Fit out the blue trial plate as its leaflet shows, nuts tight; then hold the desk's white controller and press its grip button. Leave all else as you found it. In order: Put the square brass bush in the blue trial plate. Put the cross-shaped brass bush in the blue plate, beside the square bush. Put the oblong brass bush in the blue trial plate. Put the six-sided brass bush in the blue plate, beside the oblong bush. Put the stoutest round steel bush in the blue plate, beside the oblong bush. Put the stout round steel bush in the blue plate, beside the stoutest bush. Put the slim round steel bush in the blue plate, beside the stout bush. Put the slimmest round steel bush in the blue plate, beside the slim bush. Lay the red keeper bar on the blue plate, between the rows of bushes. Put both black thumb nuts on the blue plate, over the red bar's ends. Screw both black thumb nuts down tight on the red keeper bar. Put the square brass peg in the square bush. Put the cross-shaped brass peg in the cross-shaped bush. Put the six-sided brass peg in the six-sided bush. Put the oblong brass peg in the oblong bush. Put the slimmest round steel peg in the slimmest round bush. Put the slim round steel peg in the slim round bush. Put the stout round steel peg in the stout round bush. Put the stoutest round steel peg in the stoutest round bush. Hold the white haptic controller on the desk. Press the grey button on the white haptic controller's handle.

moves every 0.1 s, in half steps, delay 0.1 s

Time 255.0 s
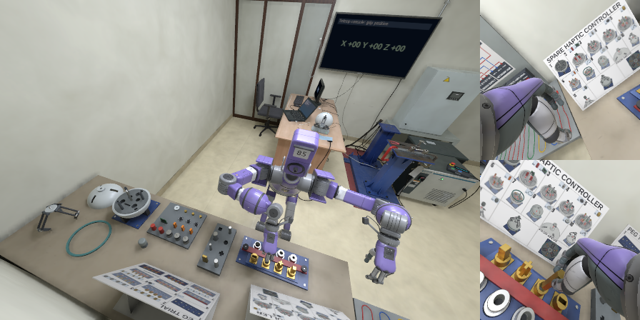C539 R545717342500600497477497403012t516533624i524560625m506561626r489543556e489672412 L640688320500600500530500595050t515486624i524420625m506421625r490460566e695679387

R502516501
R500514500500496500500
R500514500
R500512500t499520493i498493498
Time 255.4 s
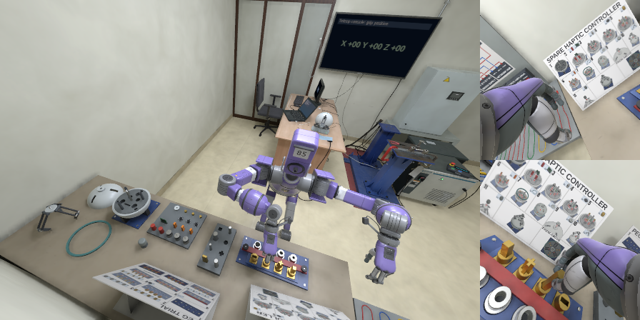C539 R546720342499600497481497402012t516533624i524560625m506561626r489543556e488674412 L640688320500600500530500595050t515486624i524420625m506421625r490460566e695679387

R500508500
hold
hold
hold
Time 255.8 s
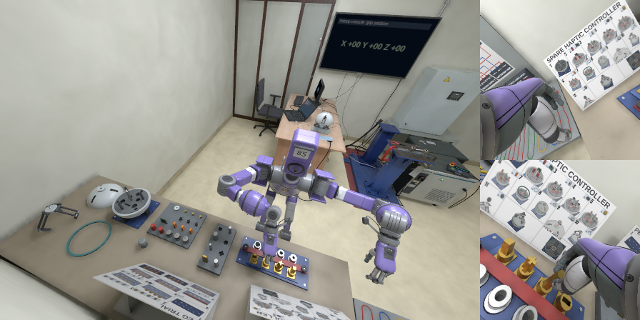C539 R546721342499600497481497402013t516533624i523560625m506561626r489543556e488675412 L640688320500600500530500595050t515486624i524420625m506421625r490460566e695679387

R500512500
R500528500
R500536500
R500532500t499515495i499495498m499489495
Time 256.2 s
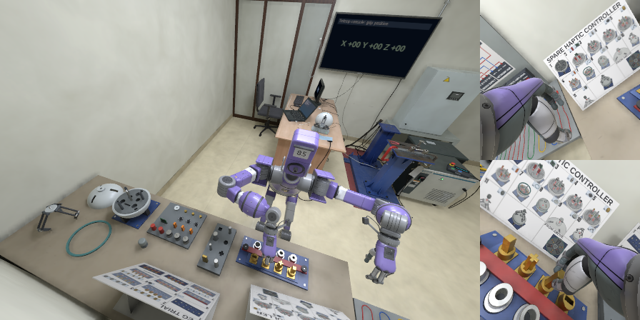C539 R546727342499600497481497402013t516533624i523560625m506561626r489543556e488677412 L640688320500600500530500595050t515486624i524420625m506421625r490460566e695679387

R499520502500502500500t500505499i500498500m500496499
R499508502t500499500i500501500m500501500
Rt500499500i500501500
Rt500498500i500502500m500502500
Rt500498500i500502500m500502500
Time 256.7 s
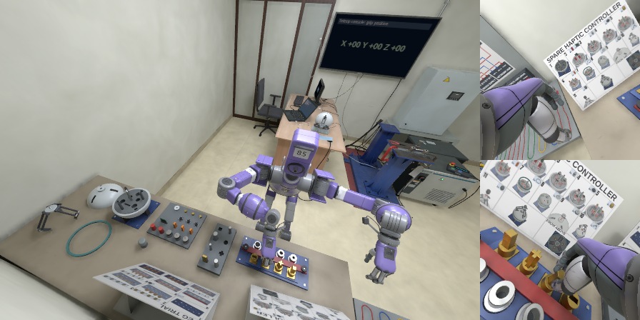C539 R546728342499600497480497402017t516531625i524562625m506564626r489543556e488679412 L640688320500600500530500595050t515486624i524420625m506421625r490460566e695679387

Rt500494500i500506500m500505500r500499501
Rt500494500i500508500m500506499r500499505
R500492500m500504499r501497507
R500472500i500503500r501498507e503480503 Le500500500
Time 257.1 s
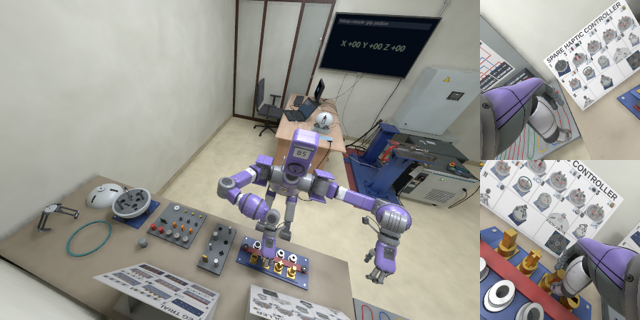C539 R545728343499600497480497402029t516525625i524569625m506569625r489541560e488678412 L640688320500600500530500595050t515486624i524420625m506421625r490460566e695679387

R498452499t499499500r501499505e503472505
R494440501i500499500r500500503e502466510
R477448499500502500500t500503500r500500502
R446462499500504500500t500507499i500497500m500498500r500500501
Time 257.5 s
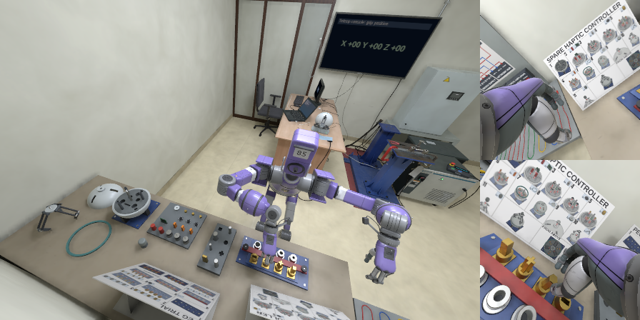C539 R544718342499600497480496402030t515525625i524569625m506569625r490540565e488673414 L640688320500600500530500595050t515486624i524420625m506421625r490460566e695679387

R419484500t500502500i500499500m500499500
R401498501501504498500t500499500i500498500m500498500
R393506500503504500500
R392508499503506500500e462514552
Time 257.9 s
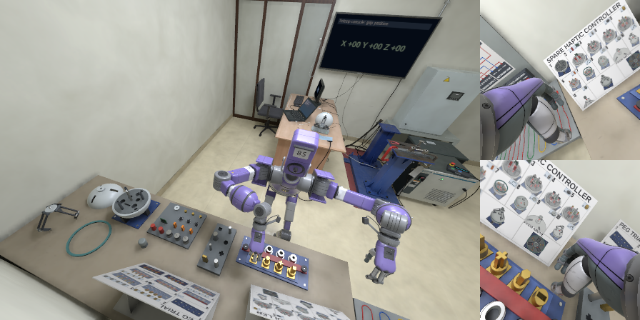C539 R525716343499600498477498403026t515527624i524567625m506568625r490540566e480676423 L640688320500600500530500595050t515486624i524420625m506421625r490460566e695679387

R390508497500506500500e468514548
R389506499500506500500e470514548
R391508500e477514541
R391508500501506498500
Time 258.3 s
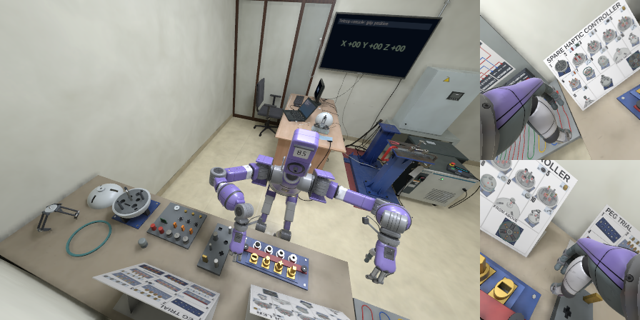C539 R500718342500600499473499404026t515526624i524567625m506567625r490540566e473678433 L640688320500600500530500595050t515486624i524420625m506421625r490460566e695679387

R393508500
R393506500500506500500
R393508500502506501500
R402506499
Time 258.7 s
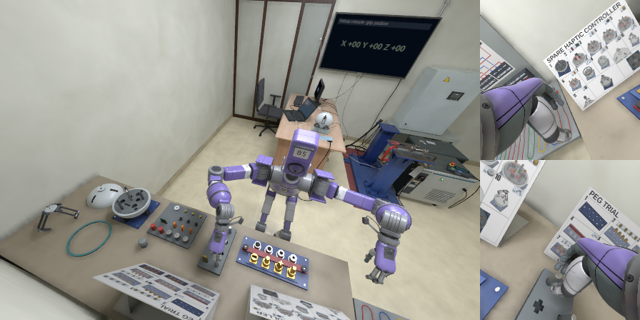C539 R481719342500600499470499405026t515526624i524567625m506567625r490540566e470682439 L640688320500600500530500595050t515486624i524420625m506421625r490460566e695679387

R415506499500504500500e494504508
R439504499500504500500e497500503
R462502499e498500499
R483502499
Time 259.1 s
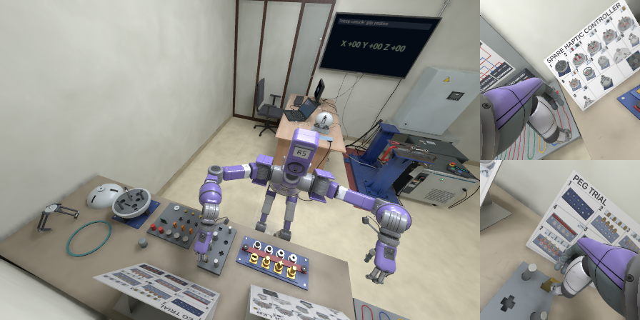C539 R467720343501600500468500405026t515526624i524567625m506567625r490540566e470683440 L640688320500600500530500595050t515486624i524420625m506421625r490460566e695679387

hold
hold
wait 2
R502514501t500502500i500498500m500498500
R502528504t500504499
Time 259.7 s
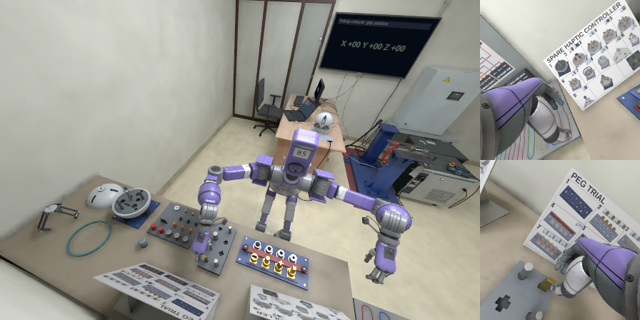C539 R467720342500600500468500405026t515526624i524567625m506567625r490540566e470683440 L640688320500600500530500595050t515486624i524420625m506421625r490460566e695679387

R500536503t500502500
R500536503t500505499i500498499m500498499
R500532500t500501500i500498500m500498500
R500528500t500503500i500496500m500496500
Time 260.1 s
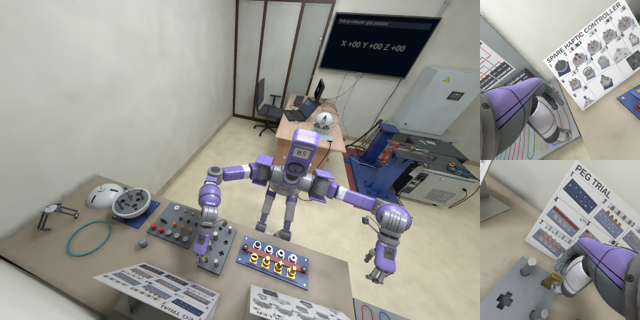C539 R467727343500600500468500405020t515530624i524564625m506565625r490540566e469686441 L640688320500600500530500595050t515486624i524420625m506421625r490460566e695679387

R500516500t500502501
Rt500503500i500495500m500496500
Rt500504500i500495500m500496500
Rt500505500i500495500m500496500
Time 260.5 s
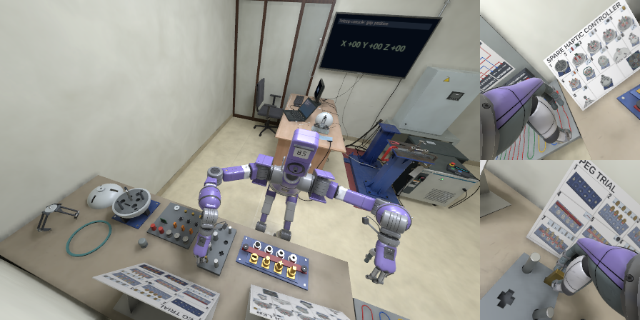C539 R467730343500600500468500405013t515533624i524560625m506561625r490540566e469687441 L640688320500600500530500595050t515486624i524420625m506421625r490460566e695679387

Ri500495500m500496500
Rt500499500i500499500m500496500
Rt500502499i499498499m500499500
R501502498t501511496i499495498m500497498r500500499
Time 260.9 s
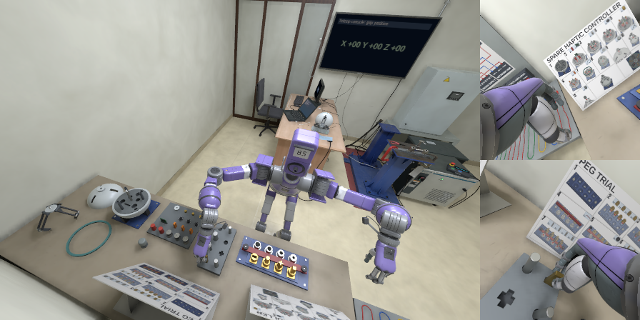C539 R467730343500600500468500405008t515533625i524557626m506557625r490540566e469687441 L640688320500600500530500595050t515486624i524420625m506421625r490460566e695679387

R501500498t502520493i498492497m500495497r500500497
R500488500t502523491i498490496m499492495
R500472500t502521492i498489496m499491496r500500497e501484498
R500462500r500500497
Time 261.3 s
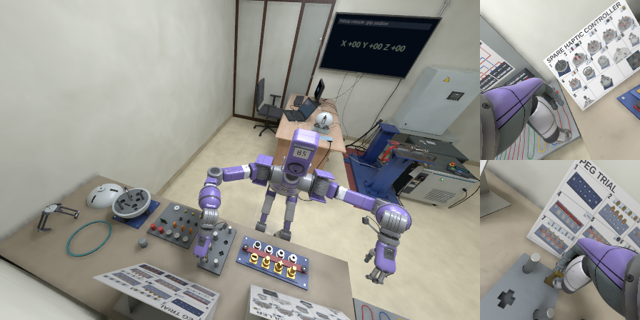C539 R467729343500600500468500405005t515537624i524557625m506557625r490540563e469686441 L640688320500600500530500595050t515486624i524420625m506421625r490460566e695679387

R500456500m500491496
R500446500r500500497
R500434500
R507430501r500501497
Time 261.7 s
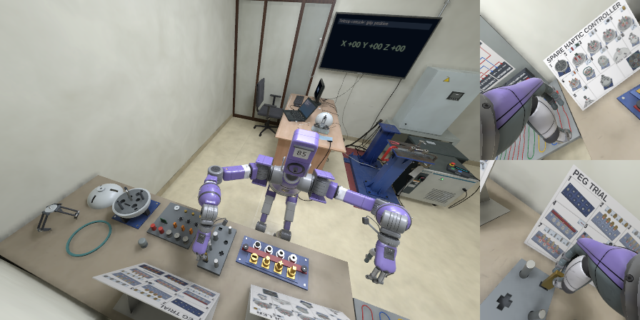C539 R467719343500600500468500405005t515537624i524556625m507557625r490540560e470682440 L640688320500600500530500595050t515486624i524420625m506421625r490460566e695679387

R513430500
R522452502
R527478502r500501498e504484498
R522496502
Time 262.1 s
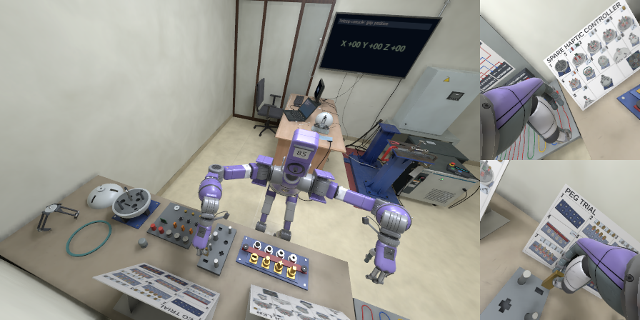C539 R470708343500600500468500405005t515537624i524556625m507557625r490541557e471678439 L640688320500600500530500595050t515486624i524420625m506421625r490460566e695679387

hold
hold
hold
R522500502
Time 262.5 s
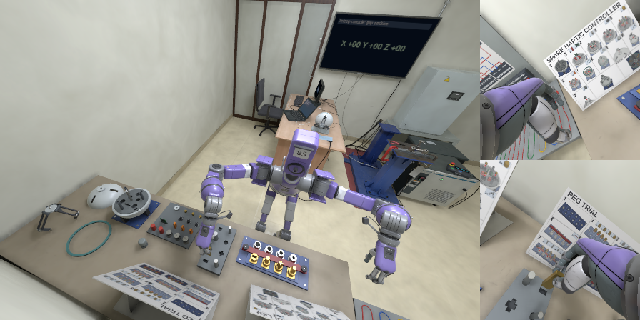C539 R472708343500600500468500405005t515537624i524556625m507557625r490542556e471678439 L640688320500600500530500595050t515486624i524420625m506421625r490460566e695679387

R546498504
R576498506500502500500
R596498507
R607500508e510484485
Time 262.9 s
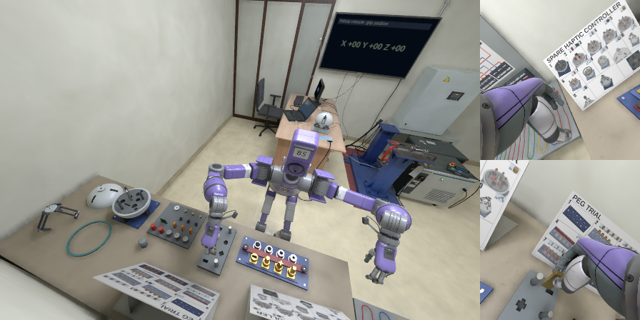C539 R483708344500600500467500406005t515537624i524556625m507557625r490542556e472677438 L640688320500600500530500595050t515486624i524420625m506421625r490460566e695679387

R612498509499500502500e515480476
R612498509499502502500e517478473
R613498508
R612500509
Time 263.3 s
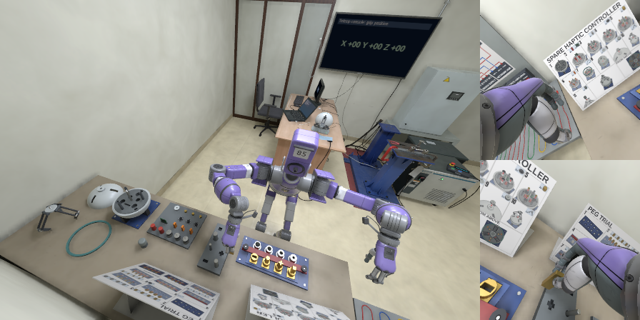C539 R506708346499600499466498406005t515537624i524556625m507557625r490542556e475673432 L640688320500600500530500595050t515486624i524420625m506421625r490460566e695679387

R610502508498502499500
R595516508
R573534506e525496464
R541542503e512504479
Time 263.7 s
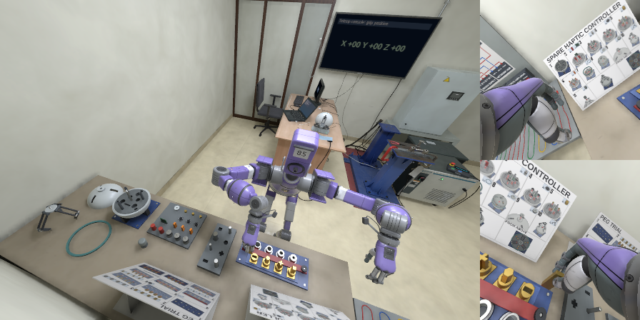C539 R526710347499600498465498406005t515537624i524556625m507557625r490542556e481671423 L640688320500600500530500595050t515486624i524420625m506421625r490460566e695679387

R516540503e503512490
R502524501t503520493m499490495r499501500e498508499
Re500502500
R500498500
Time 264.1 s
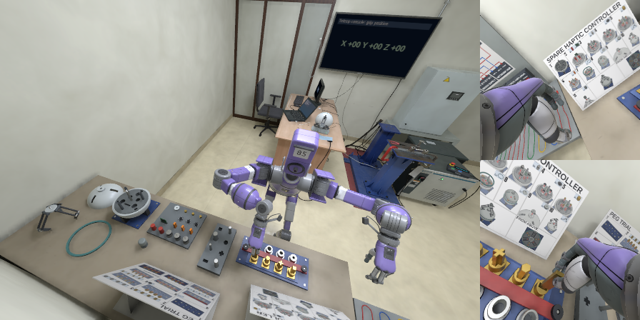C539 R530716348500600498465498406005t515537624i524556625m507557625r490543556e481672422 L640688320500600500530500595050t515486624i524420625m506421625r490460566e695679387

hold
R500502500
R501506498
R501514498
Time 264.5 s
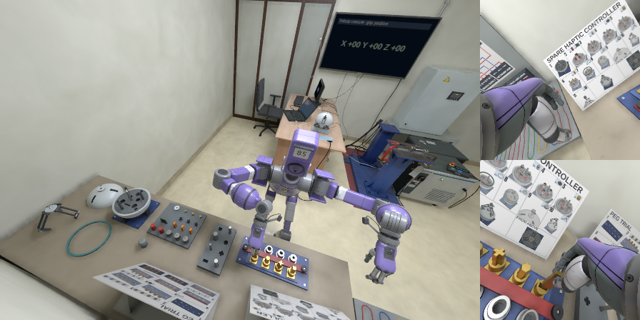C539 R530717348500600498465498406005t515537624i524556625m506557625r489543556e481673422 L640688320500600500530500595050t515486624i524420625m506421625r490460566e695679387

R501516498
R500516500
R500512500
R500512500
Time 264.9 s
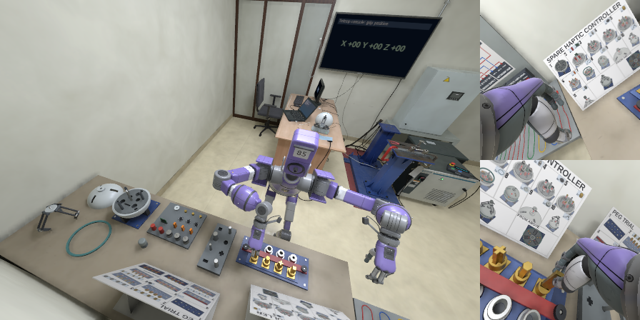C539 R530720347500600498465498406005t515537624i524556625m506557625r489543556e481674421 L640688320500600500530500595050t515486624i524420625m506421625r490460566e695679387

hold
hold
hold
R500514500
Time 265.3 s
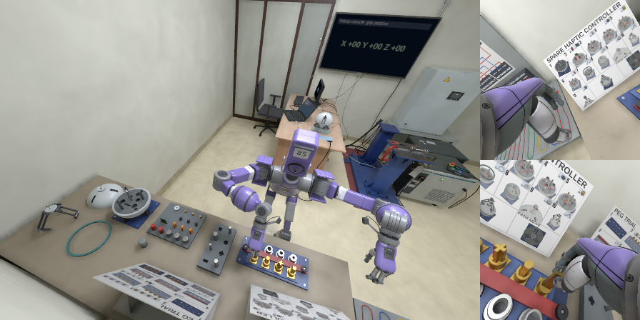C539 R530721347500600498465498406005t515537624i524556625m506557625r489543556e481675421 L640688320500600500530500595050t515486624i524420625m506421625r490460566e695679387

R500530500
R499538502
R500532500t502515495i498492497m499492496
R500520500t501505499i499497499m500497499
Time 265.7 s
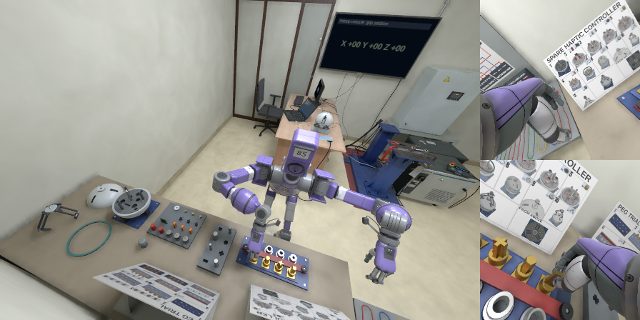C539 R530728347500600498465498406005t516537624i524556626m506557625r489543556e480678421 L640688320500600500530500595050t515486624i524420625m506421625r490460566e695679387

R500508500500502500500t500499500i500501500m500501500
Rt500499500
Rt500498500i500502500m500502500
Rt500498500i500502500m500502500
Rt500495500i500507500m500506500r500499502
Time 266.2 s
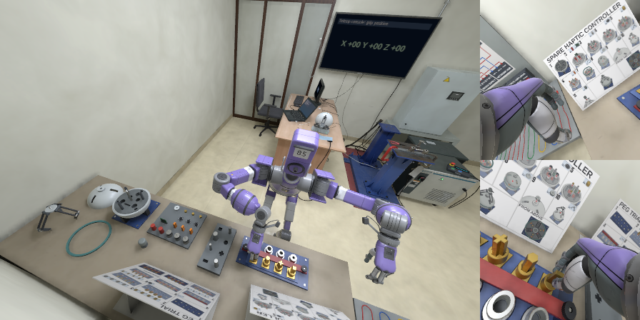C539 R530729347500600498464498407010t515534625i524558626m507559625r489543556e481679421 L640688320500600500530500595050t515486624i524420625m506421625r490460566e695679387

Ri500506500r500499505
R502490501r501497507
R502470501m500501500r501498507e502480504
R497452500t500496500i499503500m500503500e503474505
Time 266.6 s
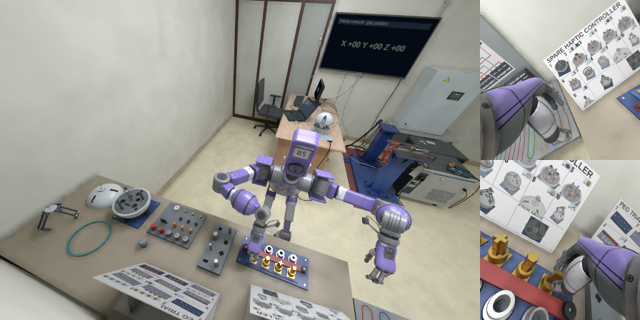C539 R530727348500600498464498407020t515530625i524564626m507565625r490541562e481677421 L640688320500600500530500595050t515486624i524420625m506421625r490460566e695679387

R492440501t500495500i499504500m500504500r500500503e500468513
R473446504t500496500e493478521
R441464508
R413488514501498498500r500500501
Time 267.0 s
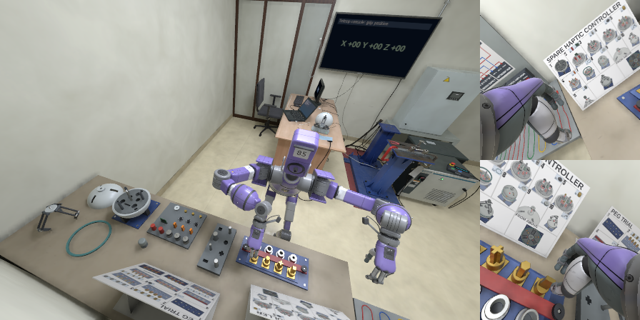C539 R527717348500600498464498407028t515526625i523568626m507568625r490540565e479673425 L640688320500600500530500595050t515486624i524420625m506421625r490460566e695679387

R396502515501496498500
R392510517502496501500e461520572
R391512519502498501500
R388510519502498501500
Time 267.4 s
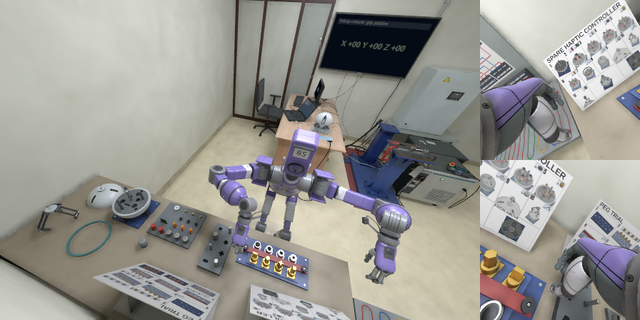C539 R506717351500600499466499406028t515525625i523568626m507568625r490540566e471678440 L640688320500600500530500595050t515486624i524420625m506421625r490460566e695679387

R391512519503496500500
R392510517
R396508515500498500500
R415506512500498500500
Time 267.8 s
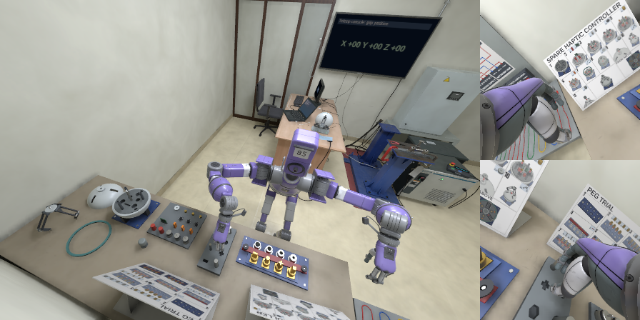C539 R484719355500600500468500405028t515525625i523568626m507568625r490540566e467683450 L640688320500600500530500595050t515486624i524420625m506421625r490460566e695679387

R435506509e496502523
R461504506
R482500503
hold
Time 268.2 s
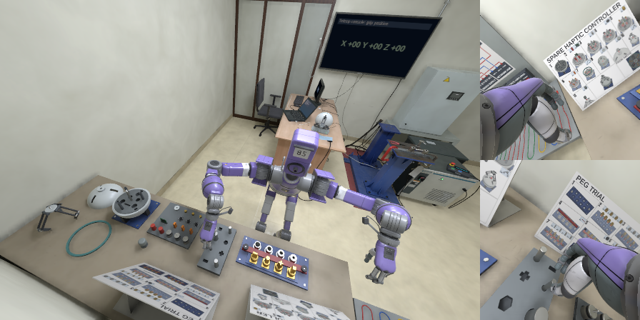C539 R472720357500600500469500405028t515525625i523568626m507568625r490540566e466683454 L640688320500600500530500595050t515486624i524420625m506421625r490460566e695679387

hold
hold
hold
R502514501500498500500t500502500i500498500m500498500
R503528503t500505499i500497499m500498499r500500499
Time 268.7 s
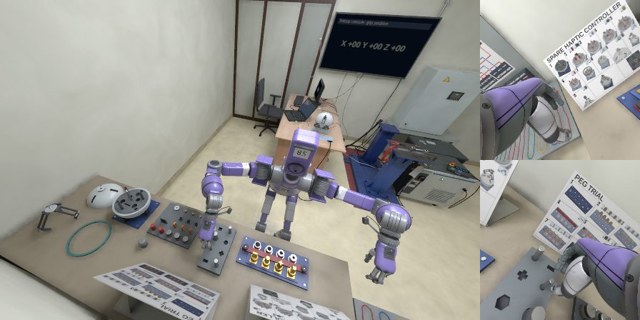C539 R472721357500600500469500405028t515526625i523568626m507568625r490540566e466684454 L640688320500600500530500595050t515486624i524420625m506421625r490460566e695679387

R502538501t500502500i500498500m500498500r499500500
R502536501t500502500i500497500m500497500r499500500
R500532500t500503500i500496500m500496500r500500501
R500528500t500504500i500495500m500495500r501500500
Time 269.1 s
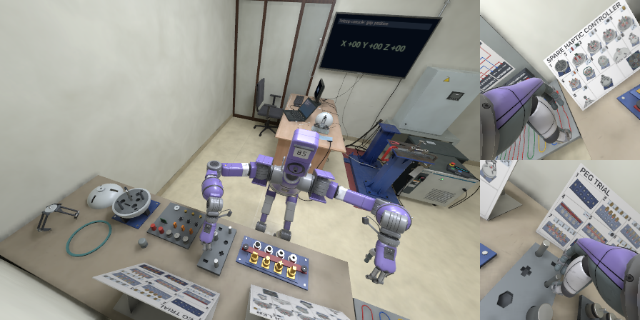C539 R472728357500600500470500405021t515529624i523564626m507565625r489540566e466686455 L640688320500600500530500595050t515486624i524420625m506421625r490460566e695679387

R500516500t500504500i500495500m500495500
Rt500504500i500495500m500496500
Rt500504500i500495500m500495500
Rt500504500i500495500m500495500
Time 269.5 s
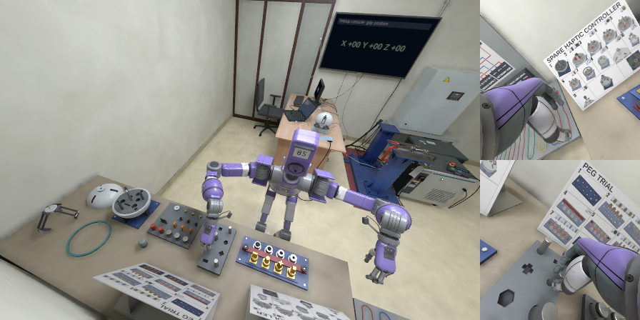C539 R472730357500600500470500405010t515534624i523558626m507559625r490540566e466687455 L640688320500600500530500595050t515486624i524420625m506421625r490460566e695679387

Rt500504500i500495500m500495500
Rt499500500i500494500m500497500
Rt500502499i500498499m500499499
Rt500508497i499498498m499497498r500500499
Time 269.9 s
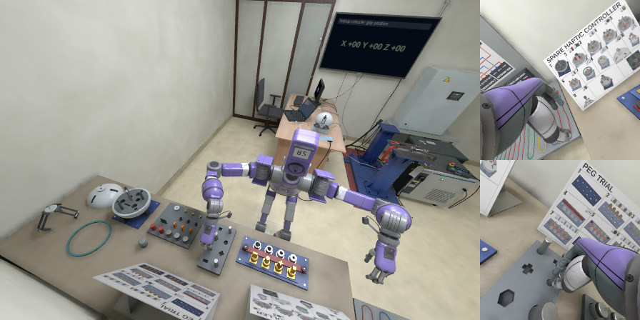C539 R472730357500600500470500405006t515534625i524554626m507556626r490540566e466687455 L640688320500600500530500595050t515486624i524420625m506421625r490460566e695679387

R500500500t501514496i499497498m499495498r500500497
R500488500t501514495i499496498m499494497
R500472500t501512496i499495498r500500497
R500462500i499494498m500493497r500500497
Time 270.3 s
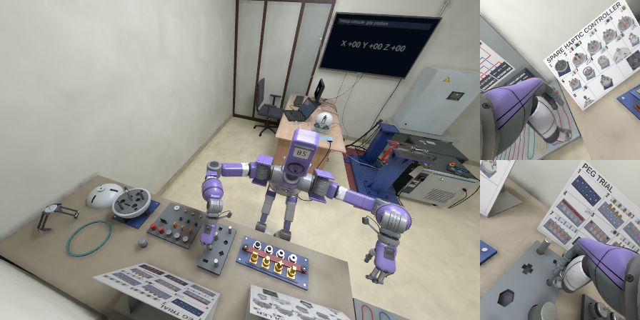C539 R472728357500600500470500405002t516538624i524554625m506556625r490540563e466686455 L640688320500600500530500595050t515486624i524420625m506421625r490460566e695679387

R500458500m500493497
R500448500r500500497
R501436498
R506430499r500501497e506470489
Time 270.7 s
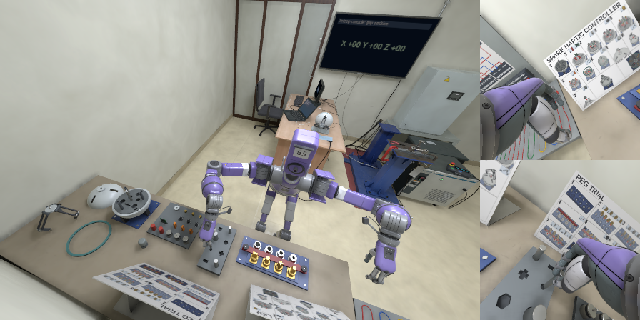C539 R472718357500600500470500405002t516538624i524554625m506556625r490540560e466683454 L640688320500600500530500595050t515486624i524420625m506421625r490460566e695679387

R514430499
R523454498
R528480497t500510497r499501498
R520496498
